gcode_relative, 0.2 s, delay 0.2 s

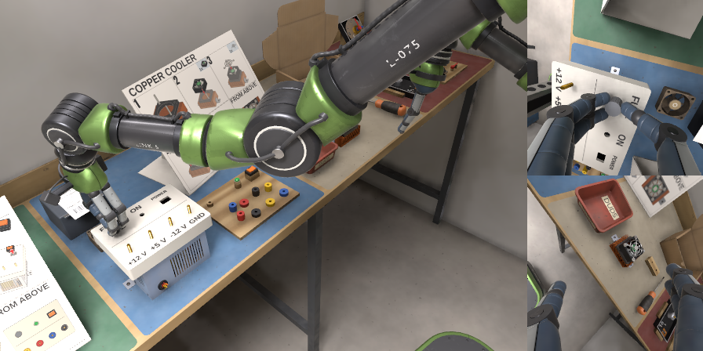R 490 -79 172, 57 14 -81, 80 -30 51, 126, tips 0 -75 146, 12 74 147, -12 74 147. L 561 624 136, -21 -7 -97, 92 31 -22, 13, tips 0 15 145, 12 -15 147, -12 -15 147. Base. Camera -107 679 703, 66 -41 -63, -57 -82 -7

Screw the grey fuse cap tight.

T2 G91 G1 X-0.5 Y-0.8 Z0.2 A-0.1 B-0.1 C-23.2 S0.0
